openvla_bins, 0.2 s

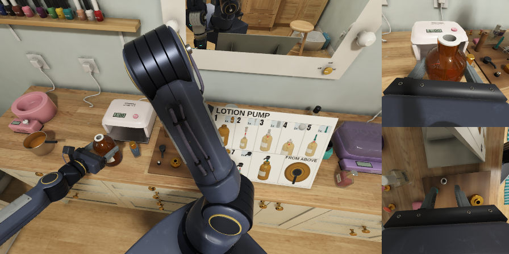R 16 24 785, 24 62 75, -15 79 -60, 42. L -338 75 754, 37 -49 79, 92 31 -23, 78. Base. Head -42 53. Camera 749, 0 -60 -80

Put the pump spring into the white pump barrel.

136 138 143 127 149 154 97 128 128 128 128 128 128 167 128 128 128 128 128
